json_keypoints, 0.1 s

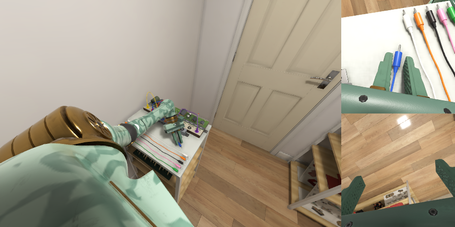R 294 -398 420, 0 0 -100, 0 100 0, 110. L 401 357 23, -15 -65 -75, -98 21 1, 19. Base. Head 50 42. Camera 95 64 621, 48 57 -67, 77 -64 0
{"right": {"points": [294.0, -398.5, 540.4, 293.7, -463.4, 420.3, 293.8, -333.4, 420.5]}, "left": {"points": [418.7, 434.5, 112.3, 382.2, 360.7, 22.9, 419.9, 352.6, 22.6]}, "base": [0.0, 0.0, 0.000], "head": [0.875, 0.732]}

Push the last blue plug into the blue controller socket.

{"right": {"points": [294.0, -398.3, 540.5, 293.7, -463.2, 420.4, 293.8, -333.2, 420.5]}, "left": {"points": [418.4, 431.0, 105.9, 382.1, 357.1, 16.5, 419.7, 349.0, 16.2]}, "base": [0.1, 0.0, 0.000]}
